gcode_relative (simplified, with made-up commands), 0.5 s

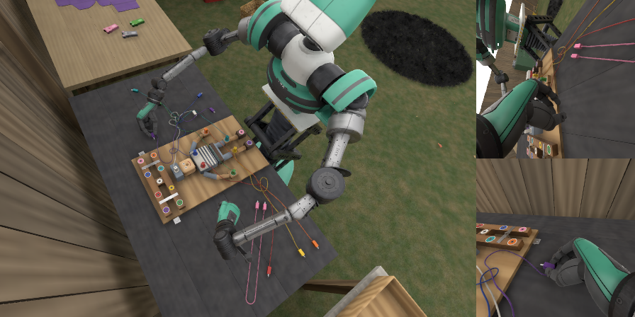R 585 -251 0, 7 62 -78, 99 -11 1, 1, tips 23 36 124, 21 59 126, 5 45 116, -9 33 67, -20 34 60. L 519 256 66, 17 -41 -90, 92 39 0, 9, tips 21 -30 124, 21 -63 125, 5 -44 116, -9 -33 67, -20 -34 60. Base. Camera 671 409 928, -34 -33 -88, -83 55 12

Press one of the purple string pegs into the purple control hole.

T1 G91 G1 X9.6 Y34.7 Z57.6 A-9.9 B0.7 C9.7 S0.0
T1 M100 (thumb) -3.5 -7.2 3.2
T1 M100 (index) 1.2 1.8 0.6
T1 M100 (middle) 0.7 -6.5 -4.5
T2 G91 G1 X0.0 Y0.0 Z0.0 A0.0 B0.0 C0.0 S9.3
